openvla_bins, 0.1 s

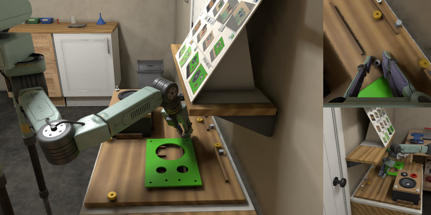R 90 94 1061, 33 62 71, 85 14 -51, 28. Base. Camera 590, 0 -90 -44

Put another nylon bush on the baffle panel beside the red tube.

128 128 128 128 128 128 0 128 128 128
